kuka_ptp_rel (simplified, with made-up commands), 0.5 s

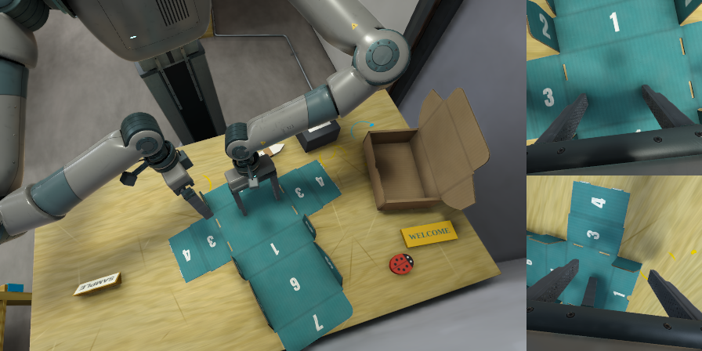R joints 56 36 -82 137 -132 96 -4, 433 -107 118, 23 9 -97, -96 -12 -24, 128. L joints 75 20 -117 115 44 -74 109, 500 48 21, 30 -1 -95, -3 -100 0, 100. Torso joints 809. Base. Camera 769 -34 836, -39 15 -91, 45 89 -5

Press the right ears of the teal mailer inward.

R: PTP_REL {A1 -2.87, A2 -0.31, A3 -1.46, A4 -6.71, A5 -4.03, A6 -5.01, A7 -2.19}
R: GRIP(128.0)
L: PTP_REL {A1 -0.90, A2 -0.16, A3 -0.23, A4 -1.48, A5 -0.52, A6 0.89, A7 -0.57}
